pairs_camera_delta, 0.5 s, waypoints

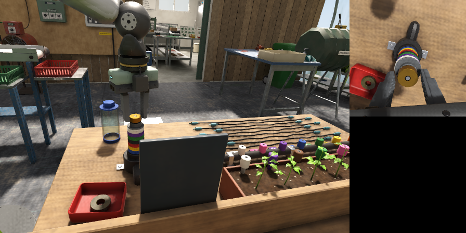R -104 -4 537, -5 91 42, 83 -19 53, 38. Camera 397, 6 -90 -42

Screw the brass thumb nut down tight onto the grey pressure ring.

position x=+0 y=-1 z=+1 rotation rx=+0.1 ry=-0.5 rz=-0.3 grip=-38
